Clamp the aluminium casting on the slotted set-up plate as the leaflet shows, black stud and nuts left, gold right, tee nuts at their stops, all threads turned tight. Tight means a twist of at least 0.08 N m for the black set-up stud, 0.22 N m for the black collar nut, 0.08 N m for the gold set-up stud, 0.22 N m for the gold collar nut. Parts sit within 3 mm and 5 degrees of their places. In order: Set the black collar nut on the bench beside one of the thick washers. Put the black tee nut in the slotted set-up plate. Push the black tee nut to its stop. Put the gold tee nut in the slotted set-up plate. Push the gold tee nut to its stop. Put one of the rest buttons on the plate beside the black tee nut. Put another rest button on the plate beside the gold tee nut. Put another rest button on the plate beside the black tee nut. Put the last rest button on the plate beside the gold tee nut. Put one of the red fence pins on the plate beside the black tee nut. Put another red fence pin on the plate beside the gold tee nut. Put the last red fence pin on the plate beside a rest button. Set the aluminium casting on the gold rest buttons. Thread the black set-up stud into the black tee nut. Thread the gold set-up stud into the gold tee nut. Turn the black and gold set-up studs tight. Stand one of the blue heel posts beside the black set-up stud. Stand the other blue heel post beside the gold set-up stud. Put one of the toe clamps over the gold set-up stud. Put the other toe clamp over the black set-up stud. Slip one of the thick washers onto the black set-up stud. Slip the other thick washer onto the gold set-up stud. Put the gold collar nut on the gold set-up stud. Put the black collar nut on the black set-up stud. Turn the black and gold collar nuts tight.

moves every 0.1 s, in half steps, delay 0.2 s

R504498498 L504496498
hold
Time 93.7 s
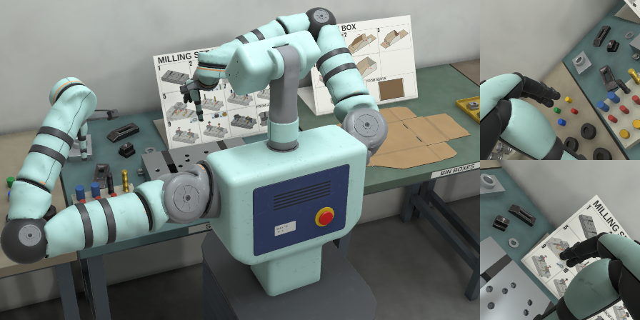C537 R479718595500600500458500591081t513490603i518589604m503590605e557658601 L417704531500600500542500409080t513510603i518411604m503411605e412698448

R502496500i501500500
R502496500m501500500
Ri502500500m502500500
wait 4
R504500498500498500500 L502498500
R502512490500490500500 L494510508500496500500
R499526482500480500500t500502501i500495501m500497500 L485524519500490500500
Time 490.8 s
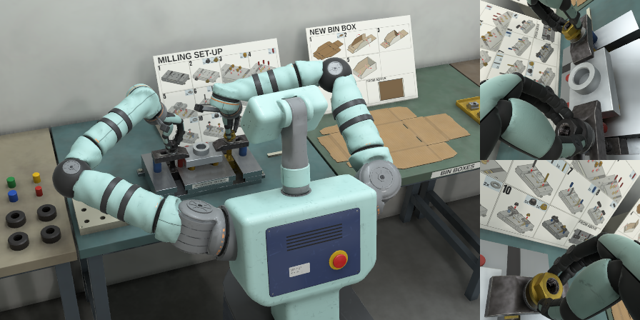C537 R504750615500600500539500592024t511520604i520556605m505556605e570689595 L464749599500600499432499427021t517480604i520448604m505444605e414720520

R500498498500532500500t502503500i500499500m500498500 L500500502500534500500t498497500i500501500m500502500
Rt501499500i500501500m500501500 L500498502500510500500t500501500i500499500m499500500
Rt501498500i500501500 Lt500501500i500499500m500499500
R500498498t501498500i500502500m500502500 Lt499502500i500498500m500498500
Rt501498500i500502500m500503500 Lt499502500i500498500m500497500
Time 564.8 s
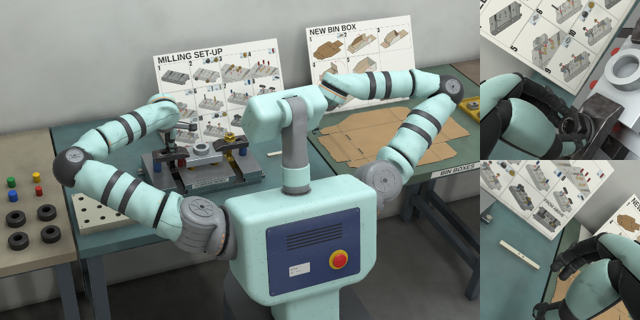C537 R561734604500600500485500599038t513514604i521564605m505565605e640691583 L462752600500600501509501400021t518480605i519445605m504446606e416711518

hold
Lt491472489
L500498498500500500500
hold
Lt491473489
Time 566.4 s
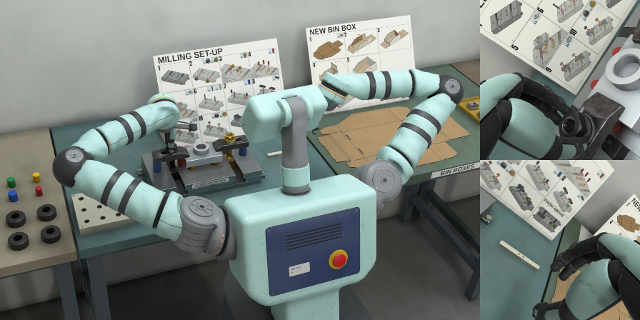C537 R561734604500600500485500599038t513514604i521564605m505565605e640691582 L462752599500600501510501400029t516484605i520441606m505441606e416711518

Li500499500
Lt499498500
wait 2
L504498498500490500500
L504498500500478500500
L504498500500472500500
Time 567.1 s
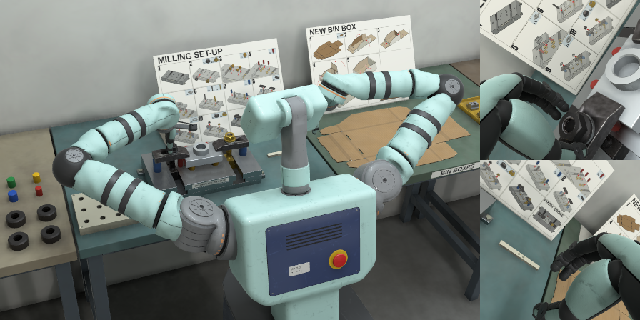C537 R561734604500600500485500599038t513514604i521564605m505565605e640691582 L462752599500600501510501400039t513486604i520435605m506435605e416711518

L504496498500474500500
L504496496500484500500
hold
hold
Lt499498500i500503500m500503500
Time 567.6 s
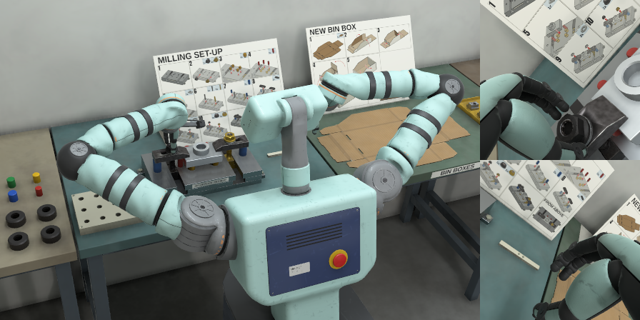C537 R561734604500600500485500599038t513514604i521564605m505565605e640691582 L462752599500600501530500404039t513486604i520435605m506435605e418709521

Lt499496500i500505500m500506500
Lt500496500
Lt500496500i500505500m500506500
Lt500496500i500505500m500506500
Li500505500m500506500
Lt500496500i500505500m500501500
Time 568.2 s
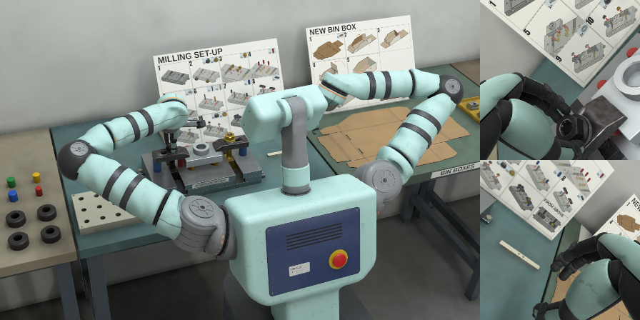C537 R561734604500600500485500599038t513514604i520564605m505565605e640691582 L462752599500600500530500405029t513483604i520440605m506441606e418709521

L500498498t500501500i500505500
Lt500495499i500502499m500504498
Lt501485497i499506498m499509497
Lt502475492i498511496m499513495
Lt503473491i498512496m499515494
Li498513496m499516494
Lm499516493
hold
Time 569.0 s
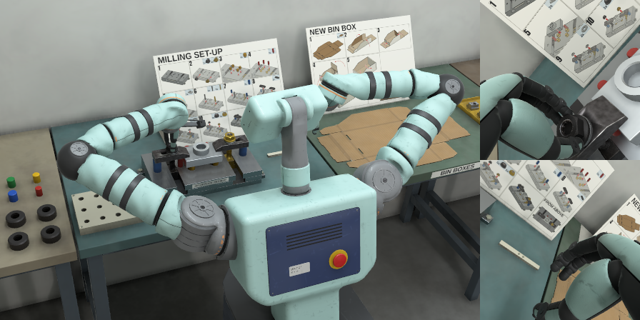C537 R561734604500600500485500599038t513514604i521564605m505565605e640691582 L462752599500600501530501405022t513479604i519446605m505444606e418709521

hold
L500498498498504500500
L500500498498516500500
L500500498500526500500
L500502498500528500500
L500502498500528500500t499474491
L500502498500528500500
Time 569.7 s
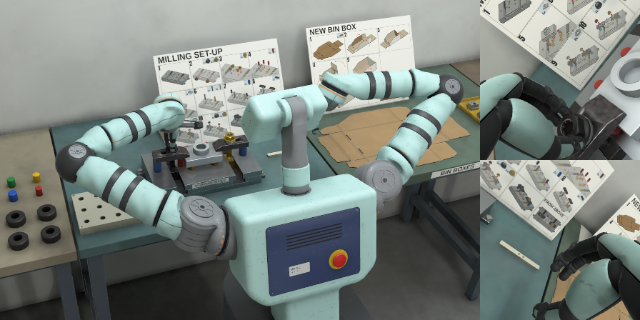C537 R561734604500600500485500599038t513514604i520564605m505565605e640691582 L462752599500600500519500402021t515480604i519445605m504445606e417710520

L502502500500528500500t496474490m501513494
L502502500498528500500
L502502498498524500500t492473490
hold
hold
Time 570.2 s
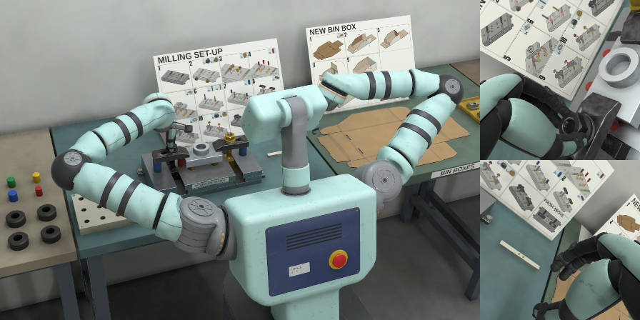C537 R561734603500600500485500599038t513514604i521564605m505565605e640691582 L462752600500600500495500400021t520480604i519445605m504446605e415713517

Lt489473490
hold
Lt488473490
hold
L502498498500500500500t487473490
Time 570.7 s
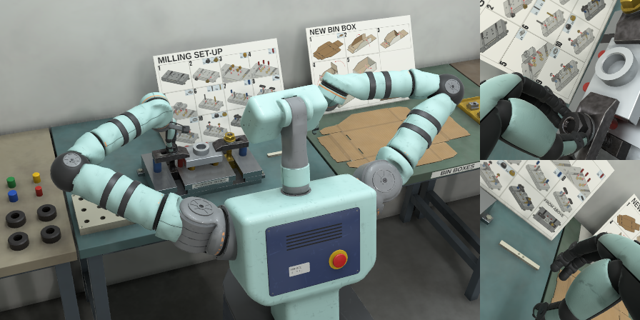C537 R561734604500600500485500599038t513514604i521564605m505565605e640691582 L462752600500600500490500400021t519480604i519445605m504446605e415713516

hold
hold
Lt488473489
L500498498500500500500
hold
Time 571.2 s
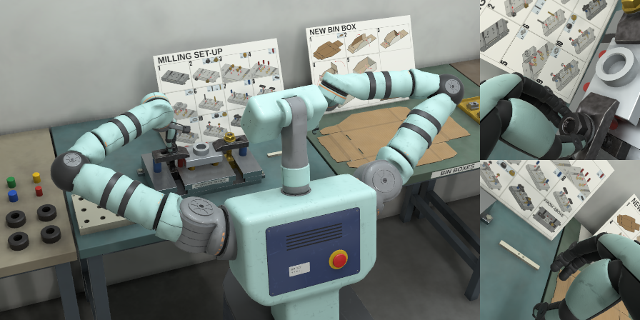C537 R561734604500600500485500599038t513514604i520564605m505565605e640691582 L462751600500600500492500400022t516480605i519445605m504446606e415713516

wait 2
Lt493480493i500509497m500509496
Lt497494499i500503499m500503499
Lt500501500i500499500m500499500
Lt500501500i499499500m500498500
Lt500501500i500498500m500497500
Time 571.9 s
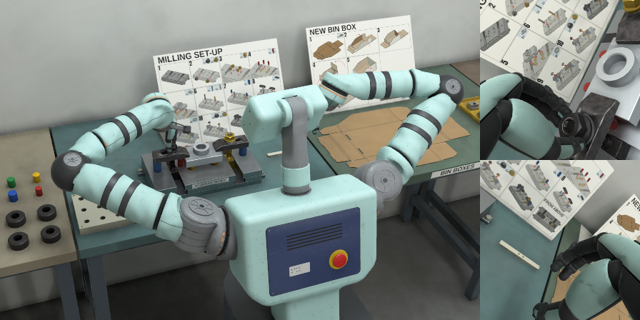C537 R561734604500600500485500599038t513514604i521564605m505565605e640691582 L462751600500600501492501400024t515482605i519443605m504446606e415713516

L502496498t499502500i500498500m500497500
L502496498t499505500i500494500m500492500
Lt499506500i500493500m500492500
Lt499502500i501495500m501494500
hold
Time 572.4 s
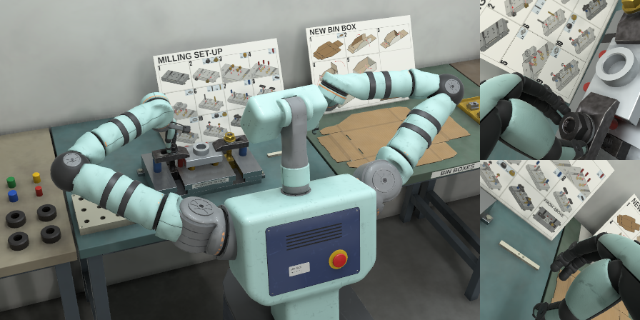C537 R561734604500600500485500599038t513514604i521564605m505565605e640691582 L462751600500600500492500400034t514486605i519439605m504439606e415713516

hold
Lt499499500
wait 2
L502498498500488500500
L504500498500472500500
L506498498500464500500
L504496498500464500500t500497500i500503500m500504500
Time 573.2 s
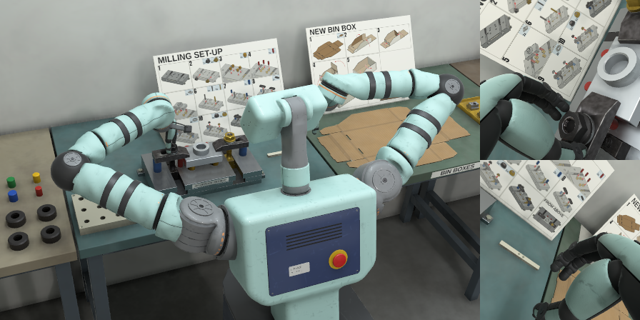C537 R561734604500600500485500599038t513514604i520564605m505565605e640691582 L462752600500600500498500400038t513486605i520435605m505435606e415713517

L502496498500476500500t500494500i500505500m500506500
Li500505500
Lt500495500i500506500m500506500
Lt500495500i500506500m500506500
Lt500495500i500506500m500506500
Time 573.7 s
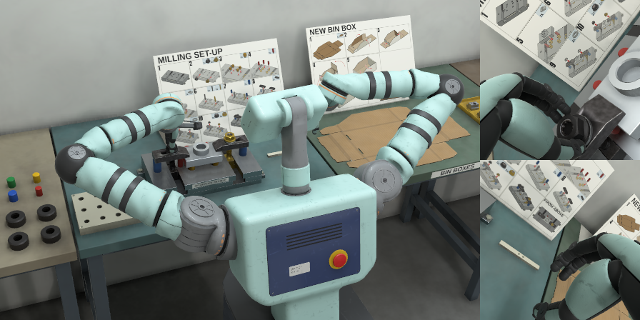C537 R561734604500600500485500599038t513514604i520564605m505565605e640691582 L462752600500600500519500402029t513482605i520440606m505441606e417710520

Lt500500499i500506500m500501500
Lt500493498i500503499m500504498
Lt501482495i499507497m500508496
Lt502473492i498511496m499512495
Lt503471490i498512496m499514494
Li498512496
hold
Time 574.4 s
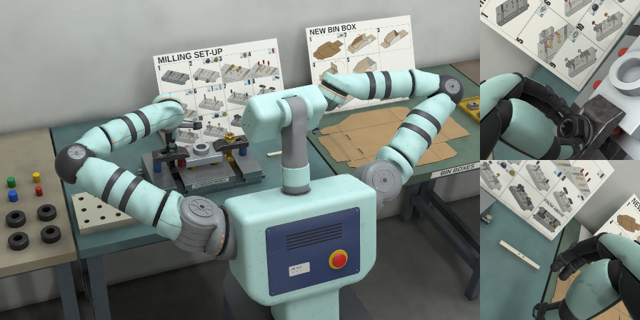C537 R561734604500600500485500599038t513514604i521564605m505565605e640691582 L462752600500600500519500402022t513480604i520446605m505444606e417710520

Li498513496
hold
L500498498500502500500
L500498498500512500500
L500500500500522500500
L500500500500528500500
L500502500500530500500
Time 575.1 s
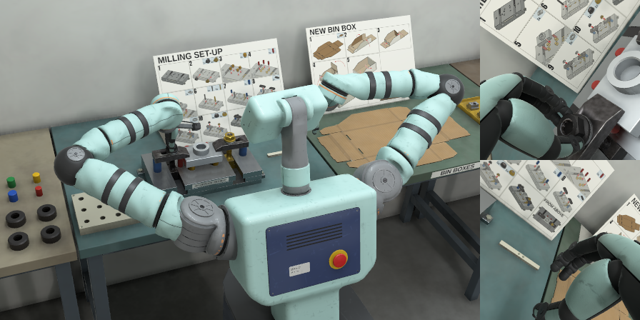C537 R561734604500600500485500599038t513514604i521564605m505565605e640691582 L462752599500600501513501401021t514479605i520445605m504445606e416711519

L502502500498530500500t498472490
L502502500498530500500
L502502500500530500500
L502502500500528500500t493472489
L504502498500518500500
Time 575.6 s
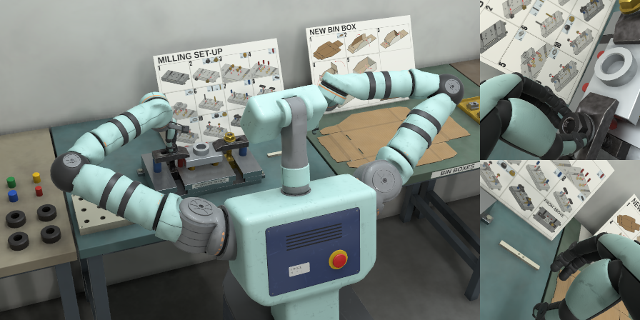C537 R561734603500600500485500599038t513514604i520564605m505565605e640691583 L462752600500600500487500401021t520480605i519445605m504447605e415713517

L504502498t489472489m501510495
hold
Lt487472489
hold
hold
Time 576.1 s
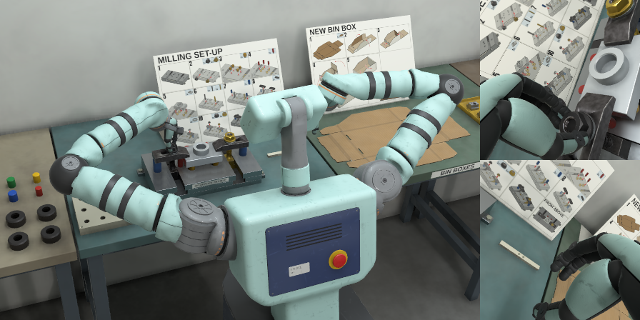C537 R561734603500600500485500599038t513514604i520564605m505565605e640691583 L461752600501600501478501403021t521479605i519445605m504447605e414715516

L502498500500500500500t486472489
hold
hold
hold
L502498500500500500500
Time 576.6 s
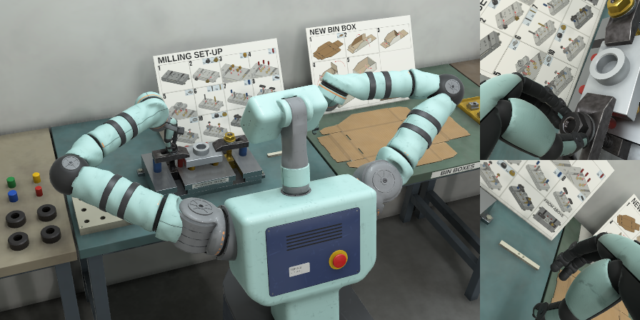C537 R561734603500600500485500599038t513514604i521564605m505565605e640691583 L462751600501600501479501402021t519480605i519445605m504447605e414714516

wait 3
Lt493479493i500510497m501508496
Lt497494499i500503499m500502499
Lt500501500i500499500m500499500
Lt499501500i499499500m500498500
Lt499501500i500498500m500497500
L500498498t499501500i500497500m500497500
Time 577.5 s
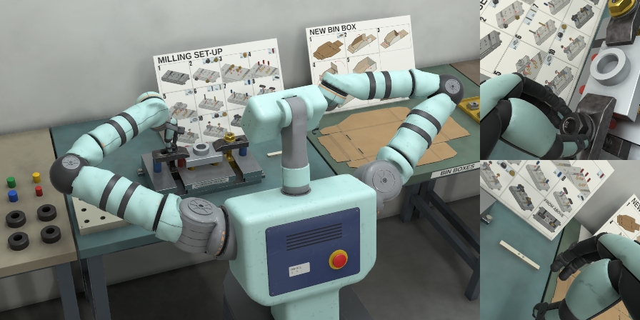C537 R561734604500600500485500599038t513514604i520564605m505565605e640691582 L462752600501600501479501402025t519483605i519443606m504446605e414714516

Lt498505500i500494500m500492500
Lt495506499i500493500m500491500
Lt494505499i501495500m501493500
Lt496500500
Lm501499500
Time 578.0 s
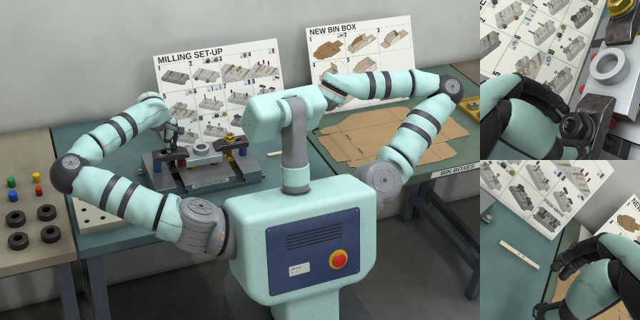C537 R561734604500600500485500599038t513514604i521564605m505565605e640691582 L462752600501600501479501402038t516487604i519437606m504437605e414714516

hold
hold
L502480498498506500500
L504462496t499499500
L503444486500498500500
L499436472500492502500t499502500i500498500m500497500
